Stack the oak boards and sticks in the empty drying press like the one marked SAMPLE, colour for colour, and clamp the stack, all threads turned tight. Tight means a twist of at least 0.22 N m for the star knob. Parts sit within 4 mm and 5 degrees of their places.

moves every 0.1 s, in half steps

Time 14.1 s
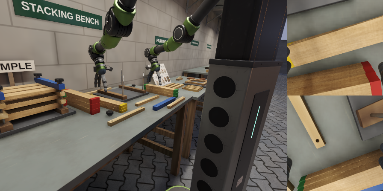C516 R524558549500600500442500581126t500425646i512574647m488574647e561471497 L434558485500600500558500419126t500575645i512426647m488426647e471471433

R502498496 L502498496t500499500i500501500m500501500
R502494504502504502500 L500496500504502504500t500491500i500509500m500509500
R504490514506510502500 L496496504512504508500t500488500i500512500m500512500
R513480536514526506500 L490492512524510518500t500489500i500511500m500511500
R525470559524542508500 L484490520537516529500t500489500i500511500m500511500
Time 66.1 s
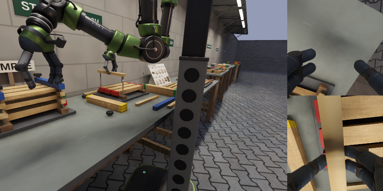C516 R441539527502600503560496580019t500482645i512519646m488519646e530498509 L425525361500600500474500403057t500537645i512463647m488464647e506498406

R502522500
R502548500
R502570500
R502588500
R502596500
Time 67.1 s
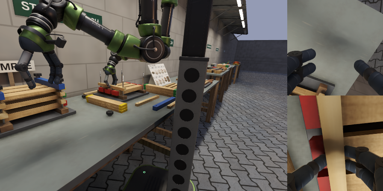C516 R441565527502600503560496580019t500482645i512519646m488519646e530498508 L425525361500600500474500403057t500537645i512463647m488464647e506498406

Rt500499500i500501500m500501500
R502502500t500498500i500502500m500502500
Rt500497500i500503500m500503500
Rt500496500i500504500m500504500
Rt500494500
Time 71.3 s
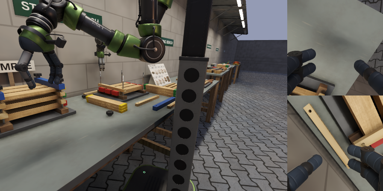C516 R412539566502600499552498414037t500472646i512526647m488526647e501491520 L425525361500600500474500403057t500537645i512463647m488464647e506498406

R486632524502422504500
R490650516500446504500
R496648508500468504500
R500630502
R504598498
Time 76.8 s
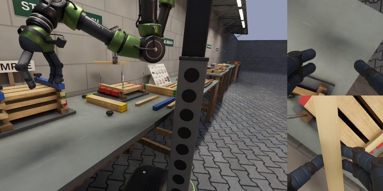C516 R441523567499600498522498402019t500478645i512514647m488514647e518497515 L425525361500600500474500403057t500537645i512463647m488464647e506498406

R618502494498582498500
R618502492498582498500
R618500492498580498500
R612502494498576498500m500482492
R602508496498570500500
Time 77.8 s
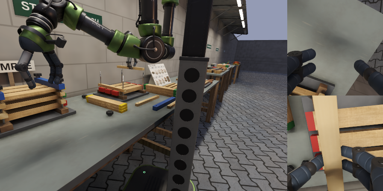C516 R477532565497600497441496420019t500478645i512514647m488514647e536498506 L425525361500600500474500403057t500537645i512463647m488464647e506498406

R502514500
hold
hold
hold
R510498508
R518498518
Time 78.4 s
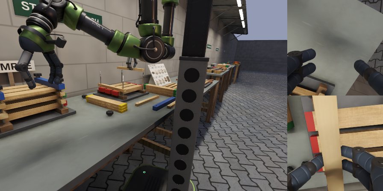C516 R477534566498600497441496420019t500478645i512514647m488514647e536498505 L425525361500600500474500403057t500537645i512463647m488464647e506498406

R525504529
R527510533
R521518524502500500500
R514520512
R506520504
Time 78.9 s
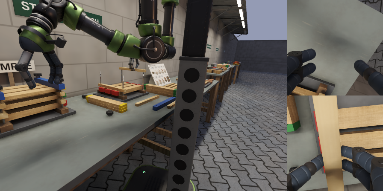C516 R481536571498600497441496420019t500478645i512514647m488514647e537498505 L425525361500600500474500403057t500537645i512463647m488464647e506498406

R502516500
hold
hold
hold
hold
R502508500
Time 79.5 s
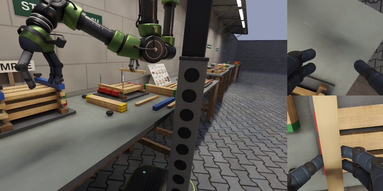C516 R481538571498600497441497420019t500478645i512514647m488514647e537498504 L425525361500600500474500403057t500537645i512463647m488464647e506498406

R502522500
R504548500
R504570500
R504588498
R502596498
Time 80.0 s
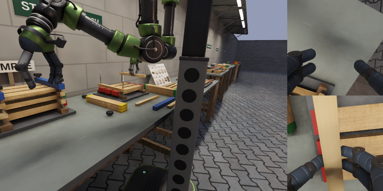C516 R481549571498600497441497420019t500478645i512514647m488514647e538498504 L425525361500600500474500403057t500537645i512463647m488464647e506498406

R502590498500500502500
R502578498
R502556498
R502540498t500515495i500487495m500486494
Rt500505499i500495499m500495499
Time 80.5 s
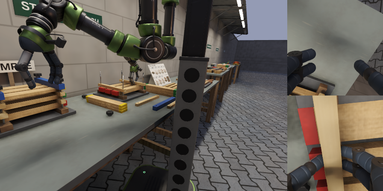C516 R481564571497600497441496420019t500478645i512514647m488514647e538498504 L425525361500600500474500403057t500537645i512463647m488464647e506498406

R502508500t500499500i500501500m500501500
Rt500498500i500502500m500502500
R502500500t500497500i500503500m500503500
Rt500496500i500504500m500504500
Rt500491500i500511499m500511499
Rt500490500
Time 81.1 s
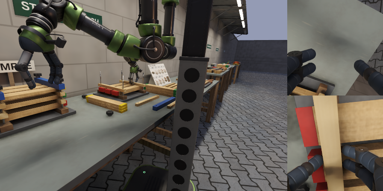C516 R481566571497600497441496420031t500473645i512520647m488521647e538498504 L425525361500600500474500403057t500537645i512463647m488464647e506498406

Rt500490500
Rt500493501i500503500
Rt500495501
Rt500497501
hold
Rt500499500
Rt500500501
Rt500501500
Rt500501500
Rt500502500
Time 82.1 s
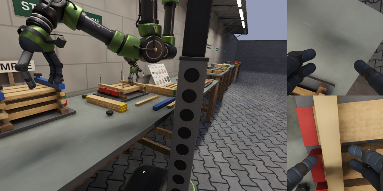C516 R481565571497600498441496420047t500464646i512527646m488528646e538498504 L425525361500600500474500403057t500537645i512463647m488464647e506498406

hold
Rt500502500
Rt500503500
hold
Rt500503500
Rt500503500
R502498498
R502488498
R500472500t500492500i500509500m500508500
R498446504t500482500i500517500m500517500
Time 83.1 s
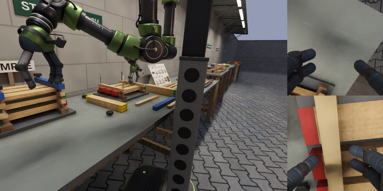C516 R481563571497600497441496420051t500463646i512531647m488531646e538498504 L425525361500600500474500403057t500537645i512463647m488464647e506498406

R494432510t500486500
R482432524502500498500t500494500
R469446539t500501500
R455464557504500496500
R451482563
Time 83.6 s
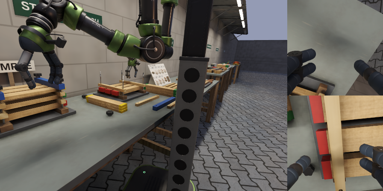C516 R475552578499600499441498420072t500454646i512544646m488544646e533498508 L425525361500600500474500403057t500537645i512463647m488464647e506498406

R457490555
R469494537502500498500
R486496520
hold
hold
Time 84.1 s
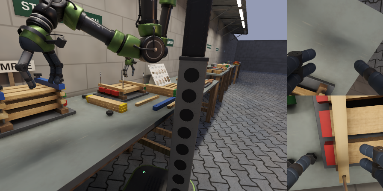C516 R470551585500600500441500420072t500455646i512544646m488544646e525498515 L425525361500600500474500403057t500537645i512463647m488464647e506498406

hold
hold
hold
hold
B498500498
B489498489
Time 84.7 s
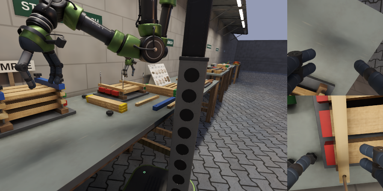C516 R470551585500600500441500420072t500455646i512544646m488544646e526498514 L425525361500600500474500403057t500537645i512463647m488464647e506498406

B474496475
B459495460
B449494450
B444493445
B445493446
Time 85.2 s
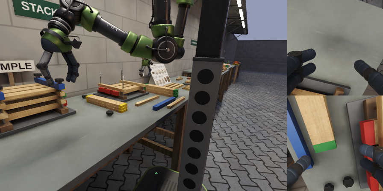C516 R513551587500600500429500429072t500455646i512544646m488544646e557498509 L435524373500600500460500408057t500537645i512463647m488464647e522498406

B452494453
B465496464
B480498479
hold
hold
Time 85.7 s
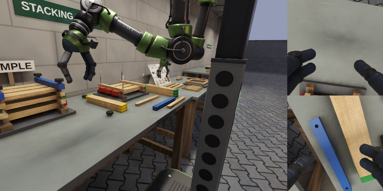C516 R545550584499600500422499438072t500455646i512544646m488544646e579498503 L444524380500600500450500413057t500537645i512463647m488464647e532498403

hold
hold
hold
hold
hold
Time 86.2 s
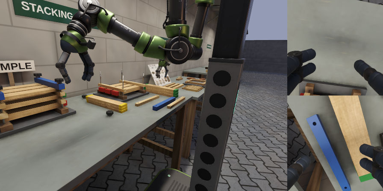C516 R544551585500600500422500438072t500455646i512544646m488544646e579498503 L443524381500600500450500413057t500537645i512463647m488464647e532498404

hold
hold
hold
hold
hold
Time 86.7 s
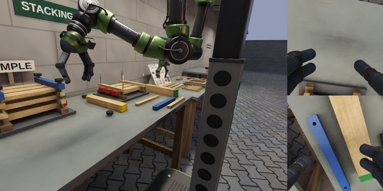C516 R543551585500600500422500438072t500455646i512544646m488544646e579498503 L442525381500600500450500413057t500537645i512463647m488464647e532498403

hold
R498500486500492500500
R493502472500482500500
R485508450500468500500
R481516434500460500500
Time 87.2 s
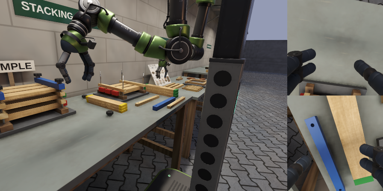C516 R542551582500600500427500431072t500455646i512544646m488544646e581498500 L442525381500600500450500413057t500537645i512463647m488464647e532498403

R483540436500462500500
R489562450500470500500
R495566472
R498556486500492502500
R500534496
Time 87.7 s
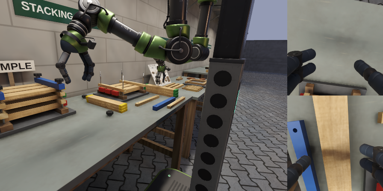C516 R540562572500600500442500418072t500455646i512544646m488544646e586498493 L442525380500600500450500413057t500537645i512463647m488464647e532498403

hold
hold
hold
hold
hold
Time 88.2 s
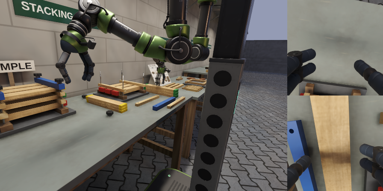C516 R540564572500600500442500418072t500455646i512544646m488544646e586498493 L442525381500600500450500413057t500537645i512463647m488464647e532498403

R500506500
R500516500
R500530500
R500538500t500503499i500496500m500496500
R500538500t500504499i500495500m500495500
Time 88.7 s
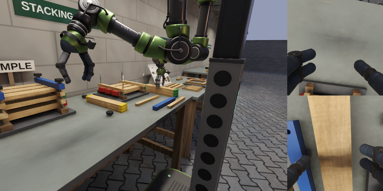C516 R540567572500600500442500418072t500455646i512544646m488544646e585498494 L442525381500600500450500413057t500537645i512463647m488464647e532498403

R500530500t500505500i500495500m500495500
R502518498t500505500i500495500m500495500
Rt500505500i500495500m500495500
R502502498t500505500i500495500m500495500
Rt500505500i500495500m500495500
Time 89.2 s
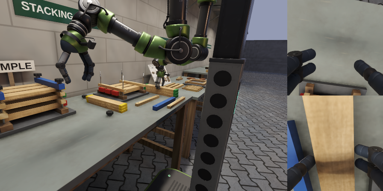C516 R539572572500600500442500418056t500463645i512536646m488536646e585498494 L442525381500600500450500413057t500537645i512463647m488464647e532498403

Rt500505500i500495500m500495500
Rt500499500i500495500m500495500
Rt500504500i500497500m500497500
Rt500513497i500491498m500492498
Rt500522494i500486497m500487497
Rt500523493i500484496m500484496
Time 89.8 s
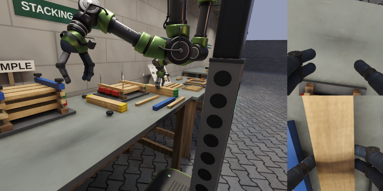C516 R539573572500600500442500418049t500466645i512533646m488533646e585498494 L442525381500600500450500413057t500537645i512463647m488464647e532498403

R502492500t500523494i500482496m500483496
R502480500t500522494
R500456500m500482496
R498426498
R490394498502494498500
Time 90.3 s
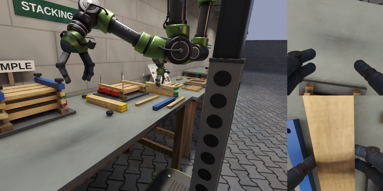C516 R539567572500600500442500418049t500467645i512533647m488533646e586498494 L442525381500600500450500413057t500537645i512463647m488464647e532498403

R478368496500488498500
R456358495500478500500
R430364493500468500500
R406384488500456500500
R384412486500446500500
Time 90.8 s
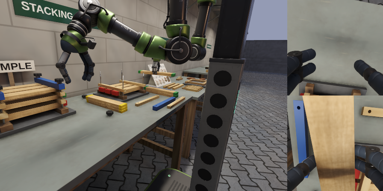C516 R526538571500600500461501408049t500467645i512533647m488533646e583498496 L442525381500600500450500413057t500537645i512463647m488464647e532498403

R372438485498440500500
R364460485498436502500
R362474485498434502500
R360486483500434502500
R360494483500434502500
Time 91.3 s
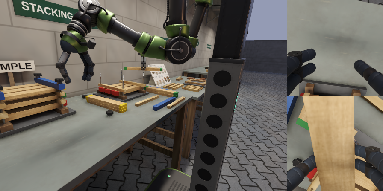C516 R497532568501600500507499400049t500467645i512533647m488533646e570497504 L442525381500600500450500413057t500537645i512463647m488464647e532498403

R360504483500434502500
R360514483500434502500
R360522483500434502500
R362530485500434502500
R364536485498436502500
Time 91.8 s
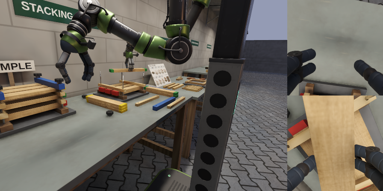C516 R468536565501600500552499415049t500467645i512533647m488533646e554492510 L442525381500600500450500413057t500537645i512463647m488464647e532498403

R370540485498438502500
R378542487498442502500
R400552490500452504500
R428566493500466504500
R460572495500480504500
